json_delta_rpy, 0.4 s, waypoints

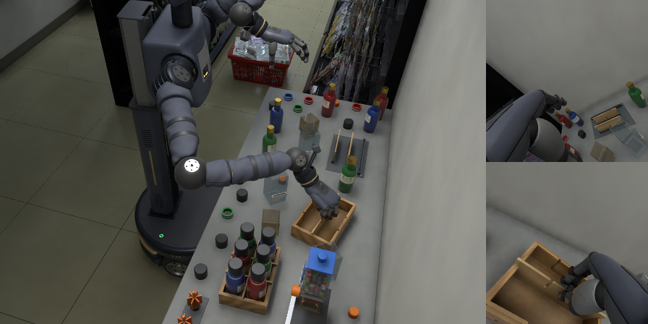R 598 -426 862, 7 -2 -100, 91 -41 8, 0, tips 15 40 123, 24 52 126, 6 53 125, -10 43 56, -22 42 51. L 420 -50 1160, 34 1 -94, -94 -3 -34, 96, tips 15 12 123, 21 -106 124, 4 -106 125, -13 -107 122, -28 -104 102. Base. Camera 456 -1318 1927, -10 71 -70, 99 16 2

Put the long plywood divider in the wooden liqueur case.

{"right": {"position": {"x": -0.6, "y": 0.6, "z": -2.2}, "grip": 0.04, "thumb": {"thumb_x": 0.1, "thumb_y": -3.6, "thumb_z": -0.3}, "index": {"index_x": 0.5, "index_y": 3.9, "index_z": -0.5}, "middle": {"middle_x": -0.3, "middle_y": 3.9, "middle_z": -0.4}, "ring": {"ring_x": -0.2, "ring_y": -0.2, "ring_z": -0.1}, "little": {"little_x": 0.7, "little_y": -0.8, "little_z": 0.6}}, "left": {"position": {"x": -0.1, "y": 0.3, "z": 0.0}}}
